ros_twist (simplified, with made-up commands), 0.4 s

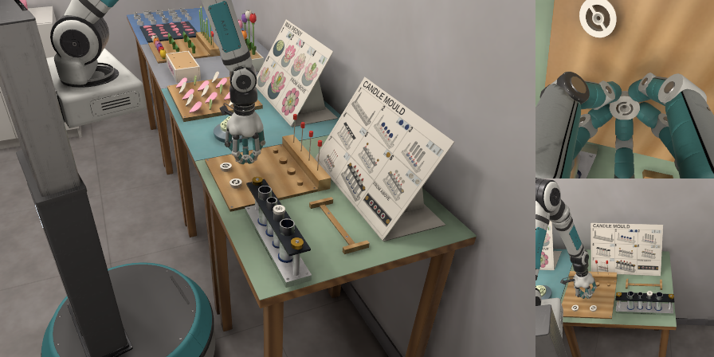R 413 -185 68, 0 0 -100, 70 -72 0, 21, tips 0 -19 146, 18 -6 146, 11 15 146, -11 14 146, -18 -6 146. Camera -177 -1219 799, 45 69 -56, 84 -54 0

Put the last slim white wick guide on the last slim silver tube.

twist: {linear: {x: -0.060, y: -0.194, z: 0.111}, angular: {x: 0.01, y: -0.01, z: 0.10}}
gripper: {position: 0.006}
thumb: {thumb_x: 0.000, thumb_y: 0.000, thumb_z: 0.000}
index: {index_x: 0.001, index_y: -0.003, index_z: 0.001}
middle: {middle_x: 0.000, middle_y: 0.000, middle_z: 0.000}
ring: {ring_x: 0.001, ring_y: 0.003, ring_z: 0.002}
little: {little_x: -0.002, little_y: -0.004, little_z: 0.001}
